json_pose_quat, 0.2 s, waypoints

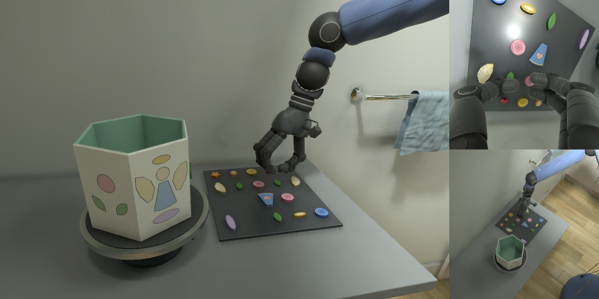R 793 -329 63, 5 29 -96, 13 95 29, 17, tips 0 -21 159, 15 19 160, -15 19 160. Camera 346 129 408, 76 -50 -42, -54 -84 2
{"arm": {"position": [0.793, -0.329, 0.063], "rotation": [0.017, 0.067, 0.987, 0.146], "gripper": 0.017, "thumb": [0.000, -0.021, 0.159], "index": [0.015, 0.019, 0.160], "middle": [-0.015, 0.019, 0.160]}}

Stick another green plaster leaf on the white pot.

{"arm": {"position": [0.799, -0.346, 0.057], "rotation": [0.002, 0.120, 0.992, 0.029], "gripper": 0.018, "index": [0.015, 0.020, 0.160]}}
